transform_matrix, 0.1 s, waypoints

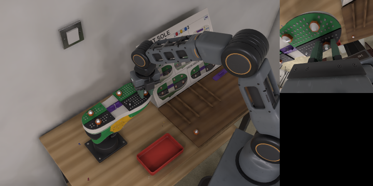R 524 -15 227, 0 0 -100, -56 -83 0, 27. Camera 142 633 1118, 34 -54 -77, -85 -52 -1
matrix: 0.826 -0.564 -0.001 0.524 -0.564 -0.826 -0.003 -0.015 0.001 0.004 -1.000 0.227; gripper: 0.027

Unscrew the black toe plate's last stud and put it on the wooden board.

matrix: 0.425 -0.905 0.003 0.524 -0.905 -0.425 -0.002 -0.016 0.003 -0.001 -1.000 0.227
